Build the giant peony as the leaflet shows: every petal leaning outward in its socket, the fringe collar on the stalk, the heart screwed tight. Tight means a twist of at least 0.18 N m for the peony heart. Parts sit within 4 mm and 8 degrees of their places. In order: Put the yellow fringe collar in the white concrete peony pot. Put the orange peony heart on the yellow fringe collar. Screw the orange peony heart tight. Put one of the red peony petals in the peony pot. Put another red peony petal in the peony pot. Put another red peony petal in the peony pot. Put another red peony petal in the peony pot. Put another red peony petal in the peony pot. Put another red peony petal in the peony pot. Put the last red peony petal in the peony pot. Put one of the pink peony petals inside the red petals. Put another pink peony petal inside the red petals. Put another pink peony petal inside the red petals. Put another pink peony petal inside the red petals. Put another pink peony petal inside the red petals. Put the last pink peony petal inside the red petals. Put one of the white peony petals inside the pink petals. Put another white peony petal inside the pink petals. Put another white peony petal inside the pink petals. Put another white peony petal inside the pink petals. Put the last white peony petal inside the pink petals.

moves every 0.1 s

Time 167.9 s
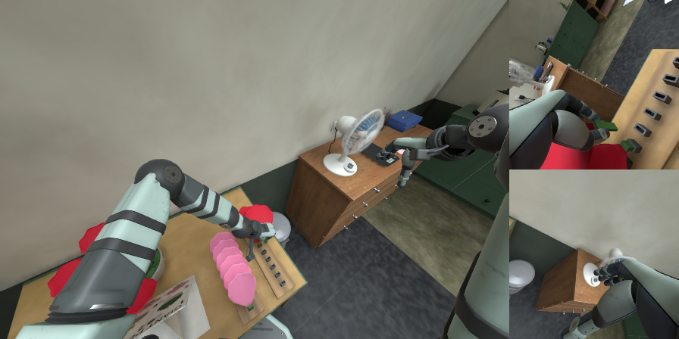C545 R585574326501600500504500600081t513490603i518589604m503590605r489590602e540508259 L509673324495599509406499467004t513471604i513448605m505462553r492464546e450567307

L505499498
hold
hold
hold
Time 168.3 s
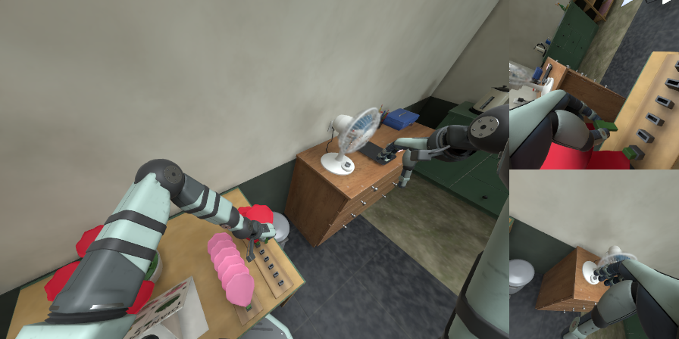C545 R584575326500600500504500600081t513490603i518589604m503590605r489590602e536508260 L508673324494599509406498467004t513471604i513448605m505462553r492464546e446567309

hold
hold
hold
hold
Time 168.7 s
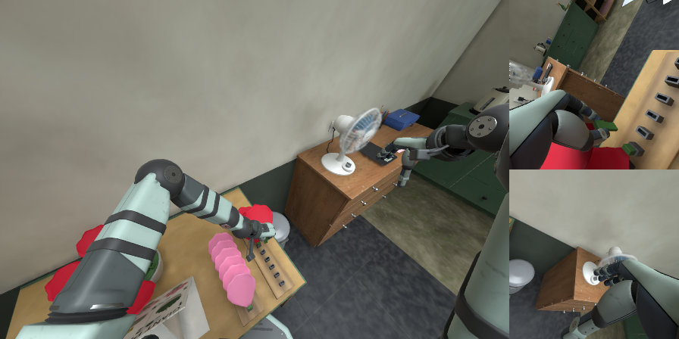C545 R584575326501600500503500600081t513490603i518589604m503590605r489590602e538508259 L508673324495599509406498467004t513471604i513448605m505462553r492464546e448567308

hold
hold
L495496500500496500500
L490493502500491500500
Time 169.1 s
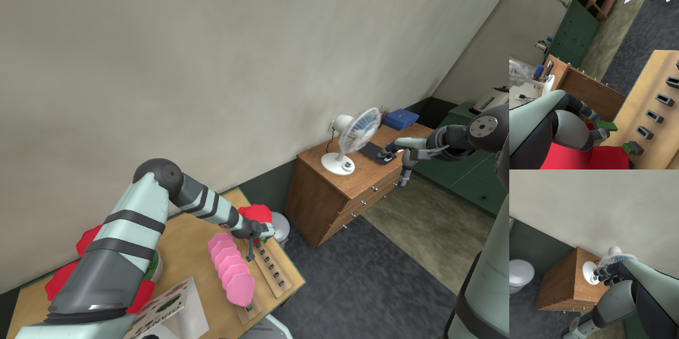C545 R584575326501600500504500600081t513490603i518589604m503590605r489590602e537508260 L507672324494599509407498463004t513471604i513448605m505462553r492464546e447566309

L485488503501485500500
L480484504501479500500
L476482505501473500500
L474481505501469500500
